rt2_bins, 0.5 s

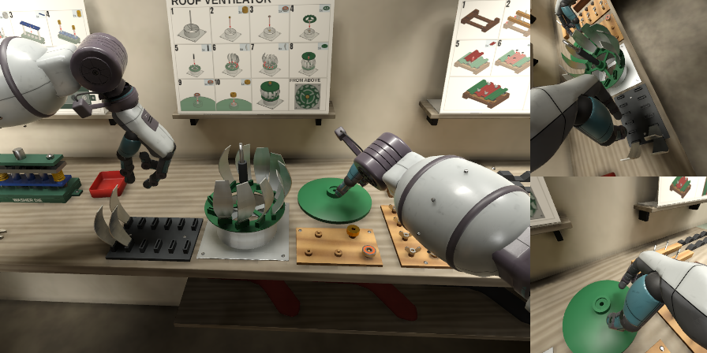R 940 -153 68, 22 49 -84, 91 -41 0, 38, tips 21 18 153, 22 98 154, 8 54 93. L 645 250 169, -12 43 -90, -50 75 43, 6, tips 21 -39 153, 24 -77 155, 9 -55 92. Base. Camera 196 -264 574, 75 36 -55, 41 -91 -3

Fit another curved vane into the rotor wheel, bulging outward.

0 128 128 128 128 128 128 173 128 128 128 128 128 128 128 128 128 92 152 86 129 129 139 243 128 128 128 128 128 128 128 128 128 128 128 128
